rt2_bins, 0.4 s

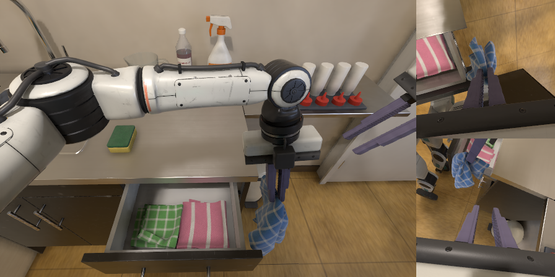R 439 -325 1062, 7 50 -86, 97 18 18, 28. L 362 -154 970, -20 -16 -97, -3 -98 17, 9. Base. Head 0 46. Camera 151 0 1370, 70 0 -72, 0 -100 0

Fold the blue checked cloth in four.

0 128 128 128 128 128 128 199 129 132 160 133 103 127 243 128 128 128 128 128
